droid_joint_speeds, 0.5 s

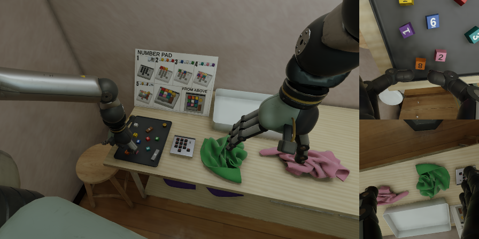R joints 134 26 -103 122 -74 37 97, 396 -75 1130, 0 0 -100, 0 100 0, 126, tips 0 -75 145, 23 74 147, 0 74 147, -23 74 147. L joints 103 67 -126 115 -68 -7 -140, 418 387 833, -1 5 -100, -10 -99 -5, 18, tips 0 21 128, 23 -100 132, 0 -15 129, -23 -100 132. Torso joints 730. Base. Camera 129 30 1456, 63 24 -74, 35 -93 0

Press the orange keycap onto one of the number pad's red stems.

[0.00, 0.00, 0.00, 0.00, 0.00, 0.00, 0.00, 0.00, 0.000, 0.000, 0.000, 0.000, 0.000, 0.000, 0.000, 0.000, 0.000, 0.000, 0.000, 0.000, -0.18, 0.00, 0.09, -0.05, 0.05, -0.08, -0.05, 0.85, 0.000, -0.002, -0.001, 0.000, -0.003, -0.003, 0.000, 0.001, -0.001, 0.000, -0.003, -0.003, 0.000, 0.000, 0.000, 0.000]
